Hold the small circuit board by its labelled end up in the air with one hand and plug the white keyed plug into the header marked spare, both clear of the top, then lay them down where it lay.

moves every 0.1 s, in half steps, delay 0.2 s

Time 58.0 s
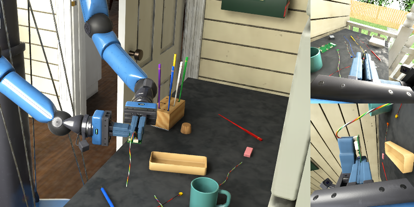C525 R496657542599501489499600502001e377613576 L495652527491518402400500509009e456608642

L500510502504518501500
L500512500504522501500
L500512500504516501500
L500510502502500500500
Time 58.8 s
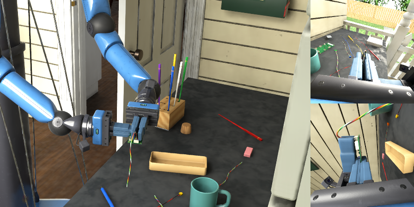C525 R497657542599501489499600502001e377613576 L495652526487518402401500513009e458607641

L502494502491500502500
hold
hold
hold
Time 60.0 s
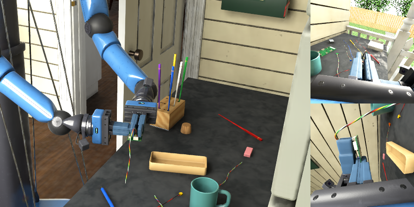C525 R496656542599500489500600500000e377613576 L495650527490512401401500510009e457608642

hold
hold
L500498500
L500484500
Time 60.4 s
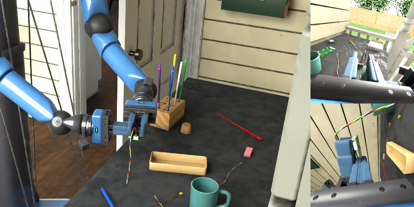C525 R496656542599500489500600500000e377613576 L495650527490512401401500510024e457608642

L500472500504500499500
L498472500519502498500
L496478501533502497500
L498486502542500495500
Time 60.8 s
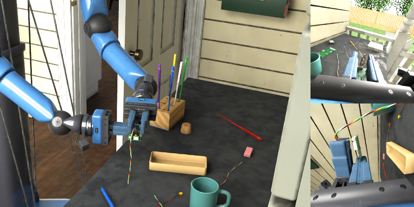C525 R496656542599500489500600500000e377613576 L495647527490513401401500510024e455609643

L500492502548500494500
L502496502550498495500
L501502504555498494500
L501506506561500493534
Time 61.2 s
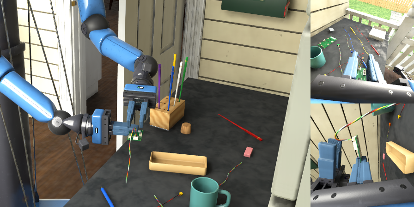C525 R496656542599500489500600500000e377613576 L494643527490543410401500512024e453609644

L502506509563500494500
L500506510563498494500
L500506510563500494500
L499506512563500494500
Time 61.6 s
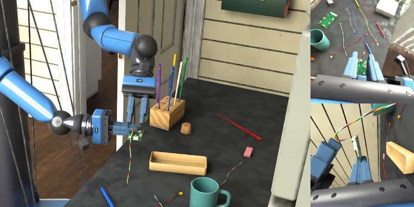C525 R496656542599500489500600500000e377613576 L494644529493577437401500511024e457605634

L499506512557500494500
L498508510550500495500
L498506510540500497500
L498502508527500498500
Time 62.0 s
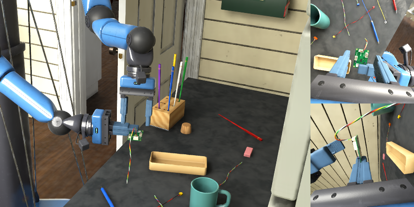C525 R496656542599500489500600500000e377613576 L494645531498598478401501511058e461594616

L499500504515500499500
L500500502
hold
hold
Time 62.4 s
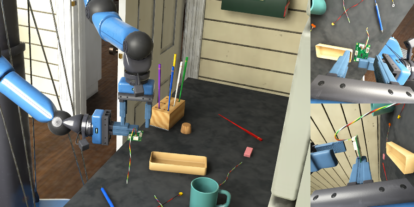C525 R496656541599500489500600500000e377613576 L494646532500600500401500510058e463585606

L500508498
L498516498
L499524496
L501530496
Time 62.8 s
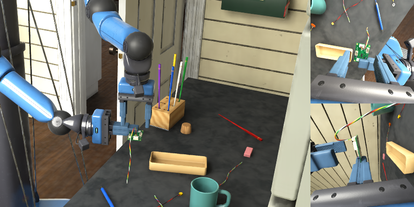C525 R496656542599500489500600500000e377613576 L494647533500600500401500510058e463584606

L500528498
L500524500
L500520500
L500514500
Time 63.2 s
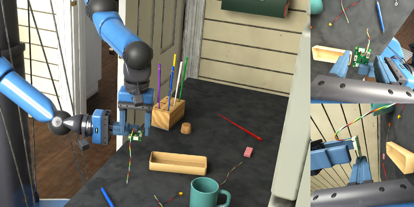C525 R496656542599500489500600500000e377613576 L494653532500600501401500511058e463583604

L500506500
hold
L500500500500500500460
L500500500500500500460
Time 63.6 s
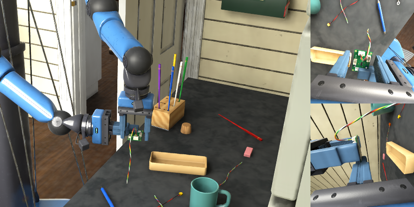C525 R496656542599500489500600500000e377613576 L494657532500600500401500511058e464582604

L500498500500500500460
L500498500500500500460
L500500500500500500460
hold
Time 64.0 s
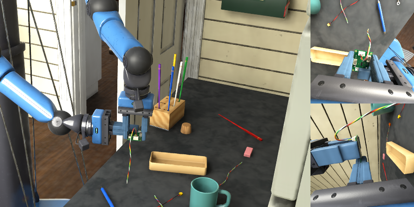C525 R496656542599500489500600500000e377613576 L494657532500600500401500511040e464582604

hold
hold
hold
hold
R500498500500500500530
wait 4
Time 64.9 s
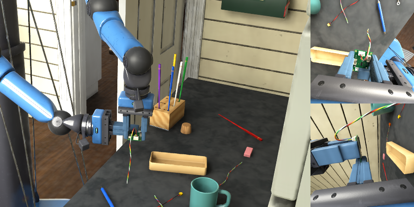C525 R496656542599500489500600500007e377613576 L494657532500600501401500510039e464582604

hold
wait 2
R492500500
R481500502
R468500505
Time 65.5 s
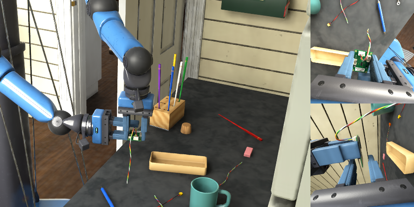C525 R496656542599500489500600500030e377613576 L494657532500600500401500511039e464582604

R456498506
R450500505
R454498504
R464498504 L499496506500506500500
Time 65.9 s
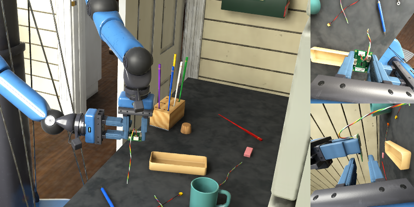C525 R488656543599500489500600500030e370611581 L494657532500600500401500511039e464582604

R472500504 L501494513500518500500
R483500502 L503494523500534500500
R494498501 L503496533500550500500
L501500541500558500500
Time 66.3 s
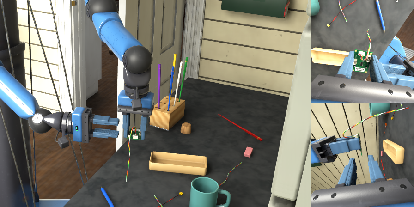C525 R480656543599500489500600500030e367610585 L494656534500600500402500520039e463586607

L501500541500560500500
L503502540502560500500
R500500500 L503504540502560500500
L502504539500560500500
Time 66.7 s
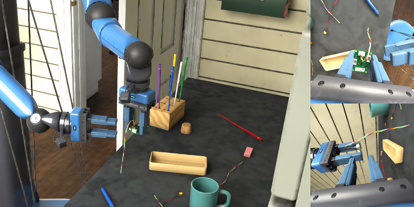C525 R480656543599500489500600500030e367610585 L495656541500600500417500556039e461592614

L501506541500560500500
L503508542502560500500
L503510542502560500500
L502510539500560500500
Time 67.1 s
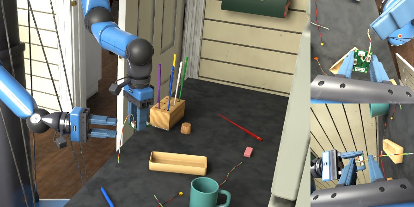C525 R480656543599500489500600500030e367610585 L495657550500600500452500587039e459598622

L502512539500560500500
L503512540500560500500
L503514540500560500500
L501516541502560500500
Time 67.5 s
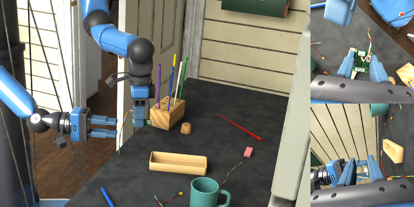C525 R480656543599500489500600500030e367610585 L496659559500600500496500600039e457603629

L501518541502560500500
L502518539500560500500
L503520540500560500500
L503520542500560500500
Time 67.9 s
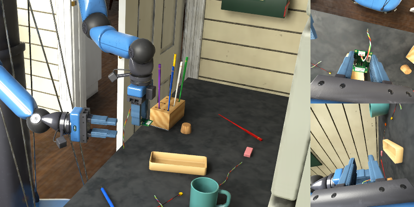C525 R480656543599500489500600500030e367610585 L497662568500600500542500591039e455606637

L502522539500562500500
L502524539500562500500
L502524539500560498500
L503526542500560498500
